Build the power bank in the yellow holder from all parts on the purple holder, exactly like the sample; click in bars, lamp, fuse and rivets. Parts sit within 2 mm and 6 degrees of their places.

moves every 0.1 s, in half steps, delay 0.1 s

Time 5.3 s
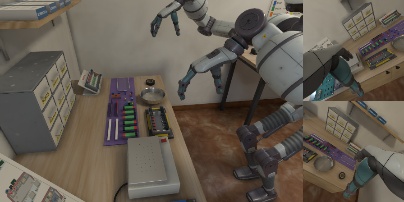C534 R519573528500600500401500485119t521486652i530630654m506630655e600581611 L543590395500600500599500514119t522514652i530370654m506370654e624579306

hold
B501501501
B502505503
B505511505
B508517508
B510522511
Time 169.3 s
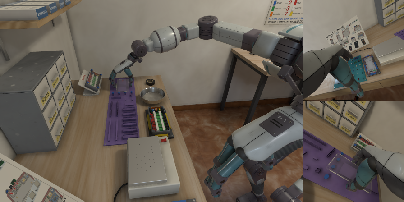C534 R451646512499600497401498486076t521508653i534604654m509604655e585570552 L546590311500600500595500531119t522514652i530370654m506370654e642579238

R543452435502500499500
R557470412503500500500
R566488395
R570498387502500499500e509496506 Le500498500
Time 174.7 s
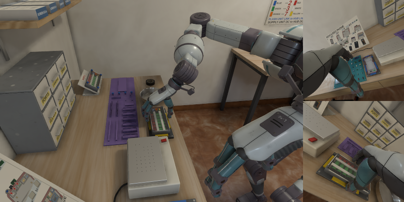C534 R507646428498600504401499485089t521503653i534613654m509612655e568564538 L546590311500600500595500532119t522514652i530370654m506370654e642579238

R489472528498508501500
R478476564497520502500
R467482592495528504500e554512545
R463484603495530504500e557510542
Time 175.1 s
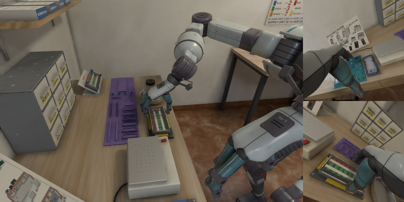C534 R504641434497600503400498492089t521503653i534612654m509612655e572564542 L546590311500600500595500532119t522514652i530370654m506370654e642579238

R468486587498526504500
R479492561500518503500
R488494531500510503500
R495498514
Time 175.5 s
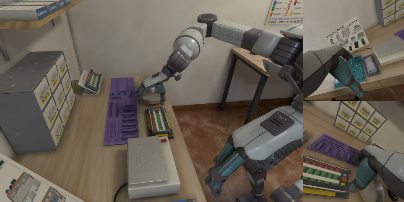C534 R497638451495600500401495510089t521503653i534612654m509612655e582567550 L546590311500600500595500531119t522514652i530370654m506370654e642579238

R500500503
hold
hold
hold
R487500510500502500500t501504500i500495500m500497500
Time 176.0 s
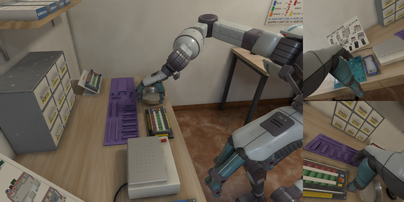C534 R497638453495600500401495512089t521503653i534612654m509612655e583567550 L546590311500600500595500532119t522514652i530370654m506370654e642579238

R472500519500504500500t501508500i500491500m500493500
R446500538500508500500t500510500i500489500m500490499
R424500552500510500500t500511500i500489500m500489499
R407500565501512502500t500511500i500490500m500490500e486492491
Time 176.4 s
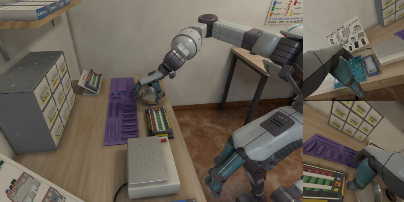C534 R491638457495600501401495515074t522510653i534604654m509605654e582567550 L546590311500600500595500532119t522514652i530370654m506370654e642579238

R396500571501514502500t500510500i500490500m500490500e481490484
R393498573500514503500t500509500i500489500m500489500e476490481
R392500576501514502500t500509500i500489500m500489500e470494477
R391498575502516503500t500509500i500489500m500489500e465492474
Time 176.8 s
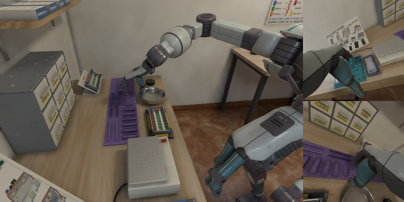C534 R470638471495600501403495524048t521523653i534590654m509592654e578566547 L546590311500600500595500532119t522514652i530370654m506370654e642579238

R392498576501516504500t500509500i500489500m500489500e460492467
R400500570501514504500t500510500i500496500m500490500e464490469
R411502562501512504500t500510500i500496500m500495500e463492468
R438510541502508503500t500499500i499499500m499500500
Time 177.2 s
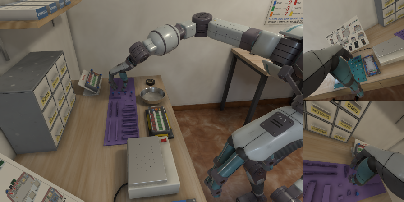C534 R448638486495600502406495534023t522534653i534578654m509578654e571564541 L546590311500600500595500532119t522514652i530370654m506370654e642579238

R467514522502504503500t500502499i499495499m500498499
R489512508t500502500i500498500m500498500
Rt500502500i500501500m501500500
R500500500t500504499i500499500m500499500
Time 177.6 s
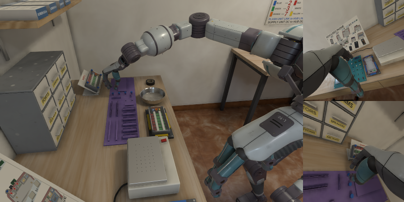C534 R439640491494600503407493537016t522538653i533574654m509575654e566564537 L546590311500600500595500531119t522514652i530370654m506370654e642579238

Rt500501500i500500501
Rt500501500i500500501m500499500
Rt500503500i500499500m500499500
Rt500501500i500500499m500500501
hold
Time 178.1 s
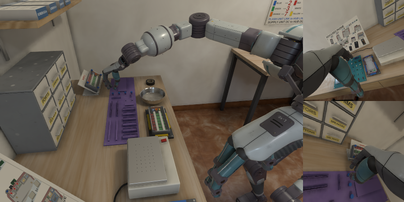C534 R439640491493600503407493537012t522542653i533574654m509574654e567564537 L546590311500600500595500532119t522514652i530370654m506370654e642579238

R500502500
R502512499
R502526499498500501500
R502540499
R501546502
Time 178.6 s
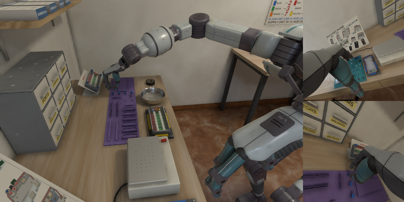C534 R439643491493600503408493537013t522542653i534575654m509574655e566565537 L546590311500600500595500532119t522514652i530370654m506370654e642579238

R500538500
R500526500
hold
R503504500
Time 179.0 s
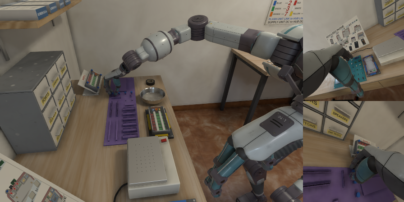C534 R439650491493600502407493537013t522542653i534575654m509574655e566567536 L546590311500600500595500532119t522514652i530370654m506370654e642579238

hold
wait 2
R500502500
R500504500
hold
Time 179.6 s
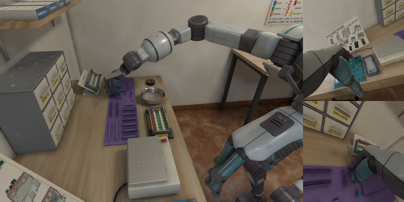C534 R440651491493600502408492537013t522542653i534575654m509574655e566568536 L546590311500600500595500532119t522514652i530370654m506370654e642579238

hold
Rt499499501
hold
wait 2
Rt500498500
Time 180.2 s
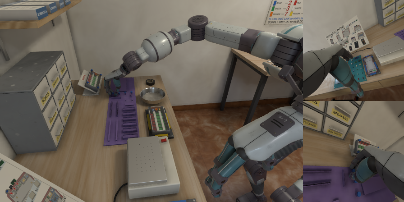C534 R440651491493600502407493537012t521542653i534575654m509574655e566568536 L546590311500600500595500532119t522514652i530370654m506370654e642579238

hold
R498500501
R498494504t499498501
Rt499498501
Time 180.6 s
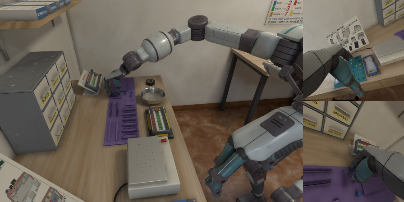C534 R440651491493600502407493537013t521541653i534575654m509574655e566568536 L546590311500600500595500532119t522514652i530370654m506370654e642579238

Rt500501500
hold
hold
Rt500505500i500498501m500496500
Rt500506500i500497501m500494500
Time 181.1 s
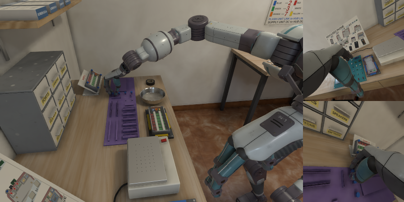C534 R439650492493600502408493537013t521541653i534575654m509574655e566567536 L546590311500600500595500532119t522514652i530370654m506370654e642579238

Rt500506500i500495500m500494500
Rt500506500i500493500m500494500
Rt500501499i500496499m500499499
Rt500505498i499498499m500498498
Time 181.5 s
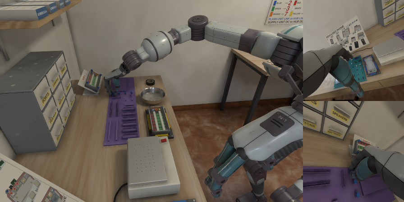C534 R439650492493600502408492537003t521546654i534570656m509568656e566567536 L546590311500600500595500532119t522514652i530370654m506370654e642579238

hold
Ri500500499
Ri500499499
R500498500
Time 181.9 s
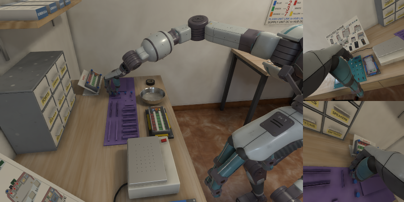C534 R439650492493600502408492537003t521546653i534571655m509569654e566567536 L546590311500600500595500532119t522514652i530370654m506370654e642579238

R500496500
hold
R500496500
hold
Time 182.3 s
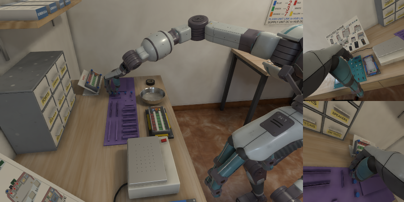C534 R439650492493600502408492537003t521547653i534571654m509569654e566567537 L546590311500600500595500532119t522514652i530370654m506370654e642579238

hold
hold
R499498498
R499492498
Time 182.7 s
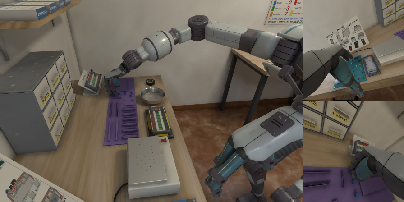C534 R439649492493600502408492537003t521547653i534571654m509569654e566567537 L546590311500600500595500532119t522514652i530370654m506370654e642579238

R502476499e505486504
R508462494
R527454470
R552456443
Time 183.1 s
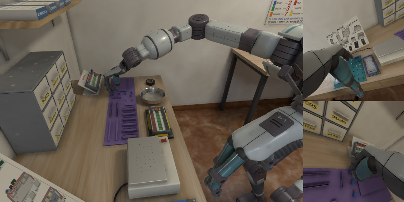C534 R440645491493600502407492537003t521547653i534571654m509569654e567565537 L546590311500600500595500531119t522514652i530370654m506370654e642579238

R575468416e514490515
R588486401e511490504
R595498393e499494498
R597502392e494492492
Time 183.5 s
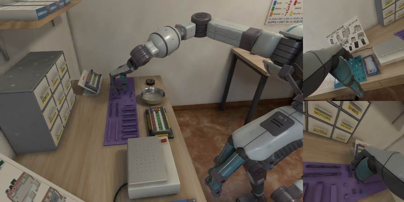C534 R454638476492600502408492537003t521547653i534571654m510569654e570564540 L546589311500600500595500532119t522514652i530370654m506370654e642579238

R597502389e485492486
R599502388e477492480
R600502390e470488470 Le502494499
R600504390e462488463
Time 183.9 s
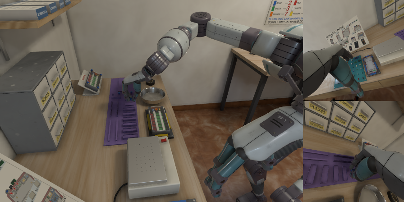C534 R474638454492600502408491537003t521547653i534571654m510569654e568562538 L546589311500600500595500532119t522514652i530370654m506370654e642579238

R597504389e455488451 Le497504502
R597500389e449482443
R598504391e444482432
R597502389e437486417
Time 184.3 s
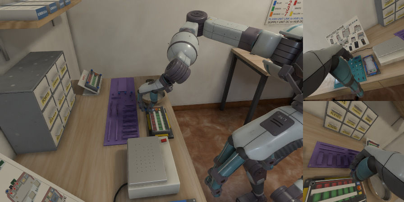C534 R495639433492600502408492537003t521547653i534571654m510569654e559560529 L546590311500600500595500531119t522514652i530370654m506370654e642579238

R593502395e438486411
R585506406e443492411
R562512433e459500428
R534514459500500497500
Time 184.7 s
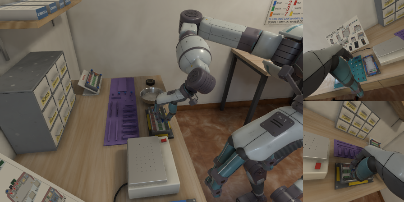C534 R514639412492600502408492537003t521547653i534571654m510569654e548557512 L546590311500600500595500532119t522514652i530370654m506370654e642579238

R515512484
hold
hold
hold
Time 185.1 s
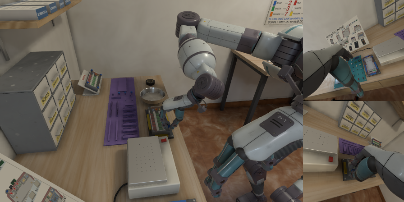C534 R519641407493600503408492537003t521547653i534571654m510569654e544558506 L546590311500600500595500532119t522514652i530370654m506370654e642579238

hold
R500504500
R498506501500500497500
R498506501
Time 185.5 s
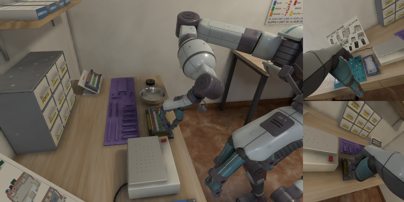C534 R519642407493600503407493537003t521547653i534571654m510569654e544558506 L546590311500600500595500532119t522514652i530370654m506370654e642579238

R500504500
R500506500
R500506500
R500506500
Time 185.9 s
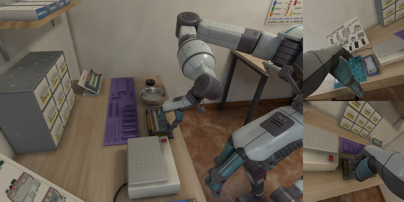C534 R519643407494600503407494537003t521547653i534571654m510569654e544559506 L546590311500600500595500532119t522514652i530370654m506370654e642579238

R500506500
hold
R500502500
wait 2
Rt501502500i500499500m500499500
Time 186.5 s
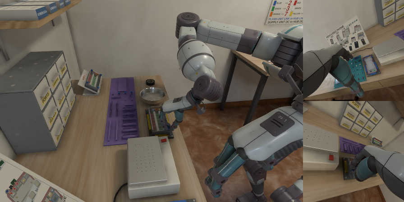C534 R519643407494600503407494537003t521547653i534571654m509569654e544559506 L546590311500600500595500532119t522514652i530370654m506370654e642579238

Rt500501500i500499500m500499500
Rt500499500i500501500m500501500
hold
Rt500499500i500502500m500502500
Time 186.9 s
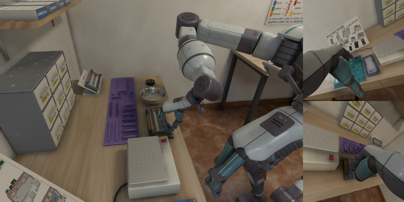C534 R519643407494600503407494537004t522545654i534571654m509569654e544559506 L546590311500600500595500532119t522514652i530370654m506370654e642579238

Rt500499500i500502500m500502500
Rt500496499i500505500m500505500
Ri500506500m500505500
Rt500498500m500505500
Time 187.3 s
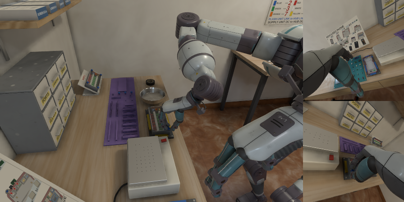C534 R519644407494600503407494537010t522543653i534574654m509572654e544559506 L546590311500600500595500532119t522514652i530370654m506370654e642579238

Ri500503500m500501500
R498492501m500499500
R492476503
R485468506501500502500i500499501m500500501e508480507
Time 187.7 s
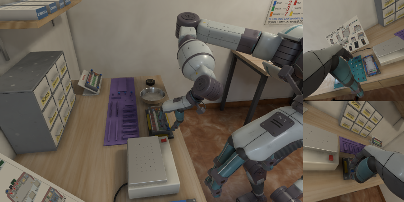C534 R519643407494600503407494537014t521542653i534578654m509574654e544559506 L546590311500600500595500532119t522514652i530370654m506370654e642579238

R474470512i500497501
R475480514t500499500i500496500m500501500
R486492508
hold
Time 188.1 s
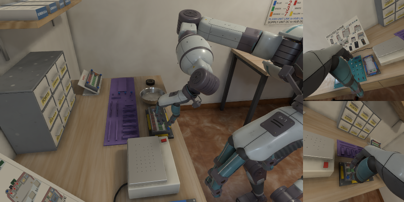C534 R514637409494600503407493537013t521541653i534575655m509575654e546556509 L546590311500600500595500532119t522514652i530370654m506370654e642579238

hold
hold
hold
hold
R500516500
